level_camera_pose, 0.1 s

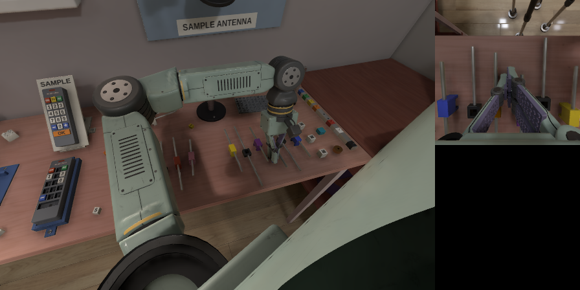R 177 465 336, 8 96 -28, -96 0 -27, 0. Base. Camera 495, 0 78 63, 100 0 0
R544616334508596472404500473000 B500500500

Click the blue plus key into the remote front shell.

R545617330508596472404500473000
